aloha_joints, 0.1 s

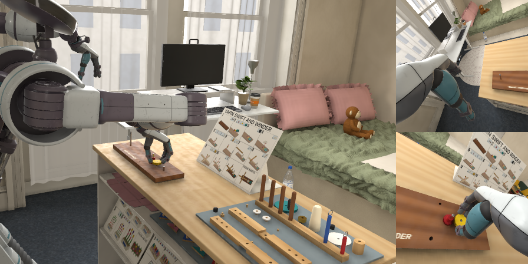R joints 107 4 -106 99 49 -91 118, 639 199 58, 0 0 -100, 95 -30 0, 35, tips 21 28 153, 34 83 155, 9 84 154. L joints 71 119 -40 130 80 -67 61, 453 576 382, 0 0 -100, -82 -57 0, 119, tips 21 14 152, 30 -130 154, 6 -130 154. Torso joints 486. Base. Camera -233 -1396 755, 54 79 -29, 84 -54 7
[1.238, 2.073, -0.694, 2.270, 1.403, -1.168, 1.069, 1.00, 0.021, 0.014, 0.152, 0.030, -0.130, 0.154, 0.006, -0.130, 0.154, 1.876, 0.072, -1.854, 1.729, 0.855, -1.596, 2.067, 0.30, 0.021, 0.028, 0.153, 0.034, 0.083, 0.155, 0.009, 0.084, 0.154, 0.486, 0.000, 0.000, 0.000]

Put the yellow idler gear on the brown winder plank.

[1.238, 2.073, -0.695, 2.270, 1.403, -1.168, 1.069, 1.00, 0.021, 0.014, 0.152, 0.030, -0.130, 0.154, 0.006, -0.130, 0.154, 1.869, 0.070, -1.858, 1.725, 0.848, -1.593, 2.068, 0.17, 0.022, 0.034, 0.152, 0.034, 0.080, 0.154, 0.009, 0.081, 0.154, 0.486, 0.000, 0.000, 0.000]
